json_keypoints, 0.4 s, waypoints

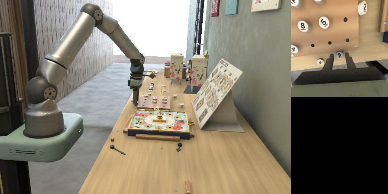R 347 445 34, -3 0 -100, -6 -100 0, 36. Base. Camera 519 -937 453, -8 96 -28, 100 9 3
{"arm": {"points": [350.1, 444.7, 154.3, 348.8, 472.9, 34.3, 345.2, 416.6, 34.3]}, "base": [0.0, 0.0, 0.000]}

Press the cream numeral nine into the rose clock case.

{"arm": {"points": [347.8, 444.2, 146.8, 348.5, 454.6, 26.8, 347.1, 434.2, 26.8]}, "base": [-0.1, -0.2, 0.000]}
